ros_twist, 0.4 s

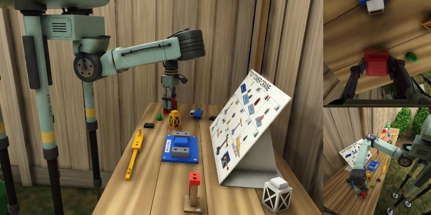R 430 349 793, 0 0 -100, -22 -97 0, 51. Base. Camera 744 -834 1173, -28 91 -31, 96 29 1

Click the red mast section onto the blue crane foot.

twist: {linear: {x: 0.000, y: 0.000, z: 0.157}, angular: {x: 0.00, y: 0.00, z: 0.00}}
gripper: {position: 0.041}
cmd_vel: {linear: {x: 0.000, y: 0.000}, angular: {z: 0.000}}
